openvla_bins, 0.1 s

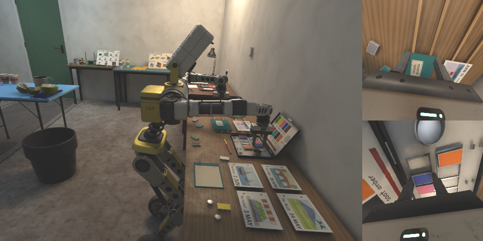R 447 136 1226, -3 93 38, -100 -5 4, 46. L 284 -91 1566, -3 92 38, 100 5 -4, 60. Base. Camera 596, 4 -92 -38

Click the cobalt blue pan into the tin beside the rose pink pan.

128 131 129 128 128 128 83 128 128 128 128 128 128 138 128 128 128
